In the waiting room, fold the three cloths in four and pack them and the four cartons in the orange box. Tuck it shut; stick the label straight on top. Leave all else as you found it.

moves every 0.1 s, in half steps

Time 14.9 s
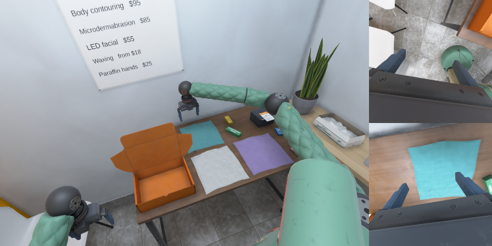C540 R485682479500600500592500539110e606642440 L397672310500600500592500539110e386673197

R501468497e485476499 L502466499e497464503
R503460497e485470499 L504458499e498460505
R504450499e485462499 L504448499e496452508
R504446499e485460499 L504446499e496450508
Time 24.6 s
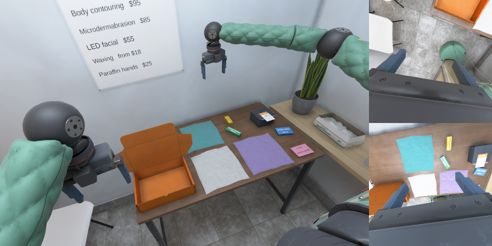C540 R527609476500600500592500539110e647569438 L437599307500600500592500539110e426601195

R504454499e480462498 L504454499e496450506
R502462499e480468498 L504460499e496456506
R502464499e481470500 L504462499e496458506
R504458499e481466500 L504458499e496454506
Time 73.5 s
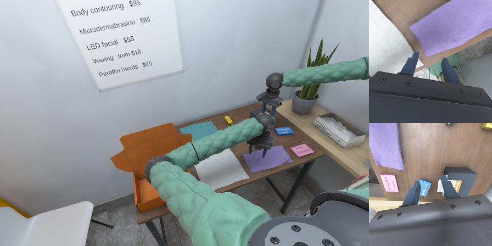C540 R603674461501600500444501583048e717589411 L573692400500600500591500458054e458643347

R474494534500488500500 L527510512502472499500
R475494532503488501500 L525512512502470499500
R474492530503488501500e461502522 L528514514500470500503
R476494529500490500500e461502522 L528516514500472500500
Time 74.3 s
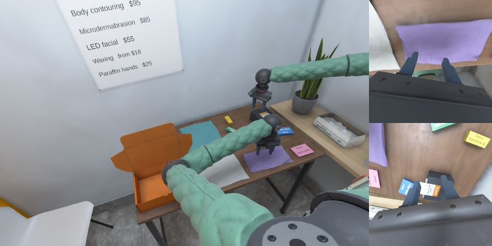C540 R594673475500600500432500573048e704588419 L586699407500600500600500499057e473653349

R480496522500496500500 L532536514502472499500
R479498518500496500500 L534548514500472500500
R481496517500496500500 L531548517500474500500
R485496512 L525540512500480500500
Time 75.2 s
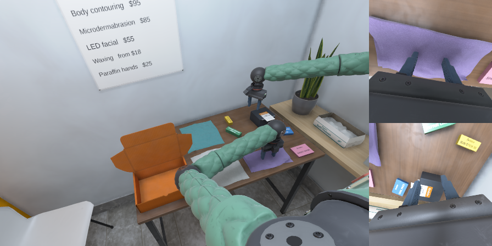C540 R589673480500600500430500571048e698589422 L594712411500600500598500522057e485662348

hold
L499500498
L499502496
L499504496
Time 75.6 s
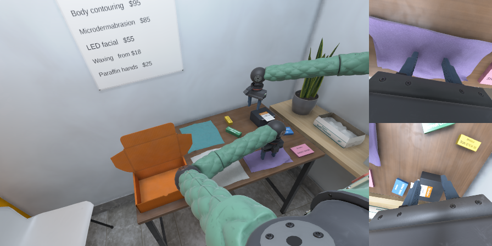C540 R589674480500600500430500571048e698589422 L594713411500600500598500522057e485662348

L499504498
L499504498
L499504498
L499506496
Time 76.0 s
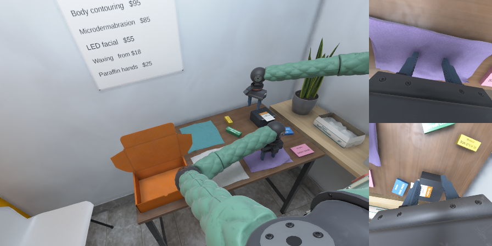C540 R589674480500600500430500571048e698589422 L594715411500600500598500522057e485662347

L499504496
L499504498
L499504498500500500497
hold
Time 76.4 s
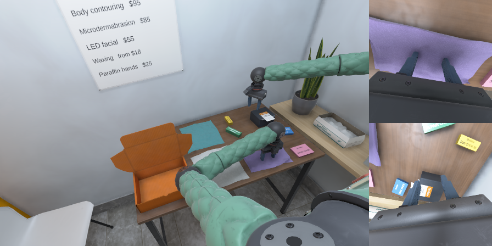C540 R589673480500600500430500571048e698589422 L594715411500600500598500522056e485663347

hold
hold
hold
L499504498500500500495
hold
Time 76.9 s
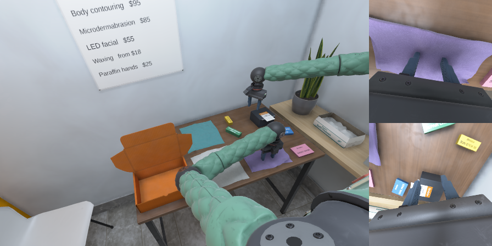C540 R589674480500600500430500571048e698589422 L594715411500600500598500522049e485663347

hold
hold
L499504498500498500494
hold
L499504496
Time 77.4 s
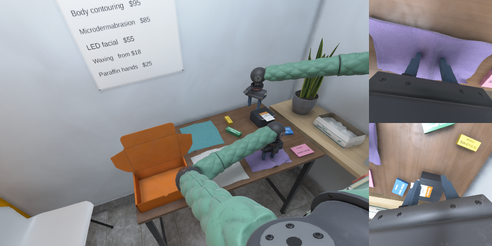C540 R589674480500600500430500571048e698589422 L595715411500600500597500523044e486663347

hold
L499506496500500500494
hold
L499504496
hold
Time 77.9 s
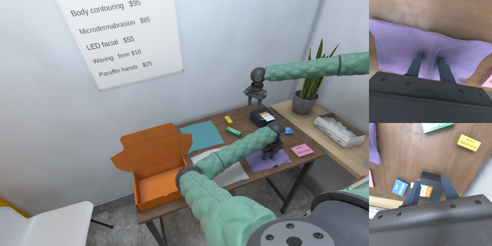C540 R589674480500600500430500571048e698589422 L595715411500600500597500523038e486663347

L499504496500500500494
hold
hold
hold
L499506496500500500494
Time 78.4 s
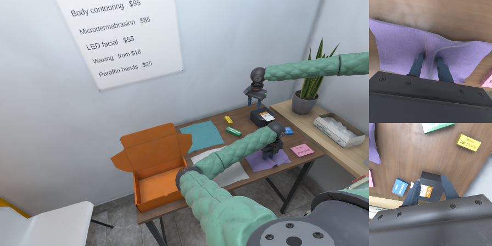C540 R589674480500600500430500571048e698589422 L595715411500600500597500523027e485663347

hold
hold
L497504499
L497504499500500500494
L499504496
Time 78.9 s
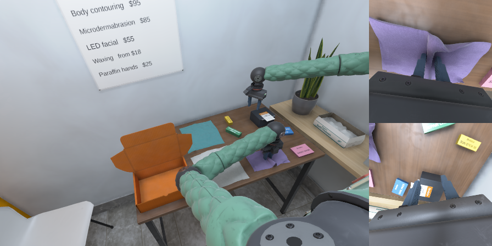C540 R589674480500600500430500571048e698589422 L594715411500600500597500523021e486663347

hold
L499506496
L499506496500500500494
L499504496
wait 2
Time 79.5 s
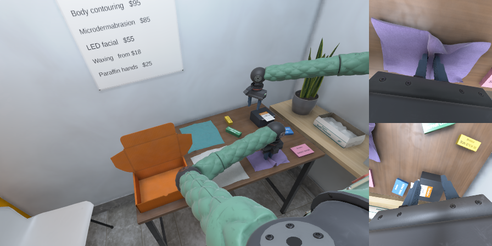C540 R589674480500600500430500571048e698589422 L594715411500600500597500523016e485663347

L499506496500500500494
hold
L499504496
hold
L499504496500500500494
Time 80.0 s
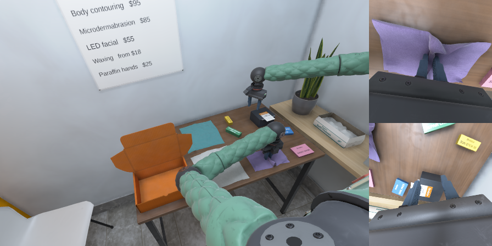C540 R589674480500600500430500571048e698589422 L594715411500600500597500523013e485663347

hold
hold
L499506496
L499506496500500500494
L499504496
hold
hold
L499506496
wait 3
L499492498
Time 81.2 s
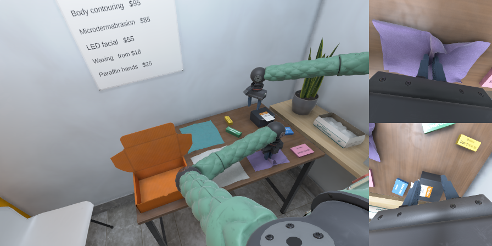C540 R589673480500600500430500571048e698589422 L594715411500600500597500523010e485663347

L499486496
L499474496
L499462496
L499450498
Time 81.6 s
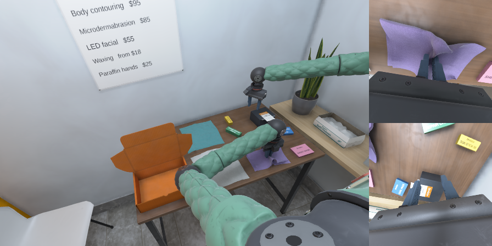C540 R589674480500600500430500571048e698589422 L594710411500600500597500523010e485662348

L501448497
L501446496
L499446496
L497446499e500478519
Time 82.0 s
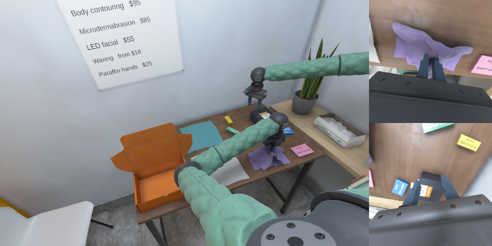C540 R589674480500600500430500571048e698589422 L594699411500600500597500523010e484659350

L499446498e501476521
L499448496
L499448496
L499446498e497462527
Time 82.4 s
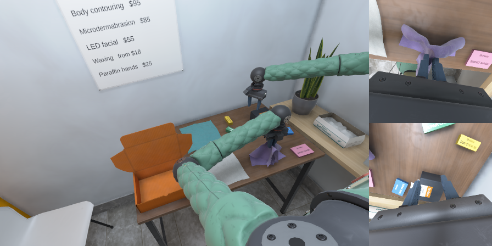C540 R589674480500600500430500571048e698589422 L594689411500600500597500523010e484655353

L499448498e489442536
L499452498e490446533
L499456496e491452529
L499464496e492456526
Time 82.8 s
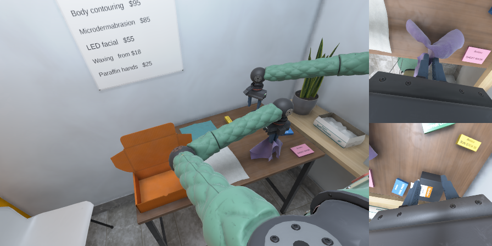C540 R589674480500600500430500571048e698589422 L594680411500600500597500523010e481644359

L499470498e495460521
Le500478513
hold
L499498496
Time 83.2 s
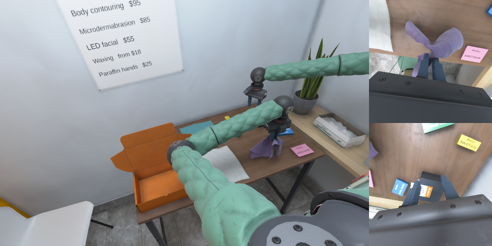C540 R589674480500600500430500571048e698589422 L594677411500600500597500523010e479639362

hold
hold
hold
hold
hold
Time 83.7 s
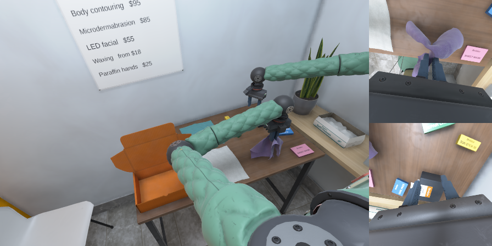C540 R589674480500600500430500571048e698589422 L594677411500600500597500523010e479639362

hold
L487496494
L474494492
L457494487
